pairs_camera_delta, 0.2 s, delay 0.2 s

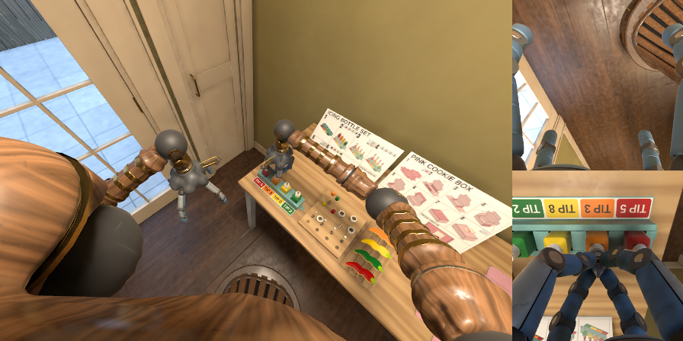R 108 5 957, 0 56 83, 3 -83 56, 13, tips 0 -16 179, 17 0 179, 0 17 178, -16 0 179. L -229 89 744, 0 56 83, 96 24 -16, 195, tips 0 110 179, 110 0 179, 0 -110 179, -110 0 179. Base. Camera 935, 0 -56 -83

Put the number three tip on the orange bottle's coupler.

R: position x=+0 y=+2 z=+3 rotation rx=+0.3 ry=-0.2 rz=+0.1 grip=-13 thumb thumb_x=+0 thumb_y=+6 thumb_z=-3 index index_x=-11 index_y=+0 index_z=-6 middle middle_x=+0 middle_y=-7 middle_z=-3 ring ring_x=+10 ring_y=-1 ring_z=-6 | L: position x=+1 y=+0 z=+0 rotation rx=+0.1 ry=+0.0 rz=+0.0 | base forward=+0 left=+0 turn_left=+0.0
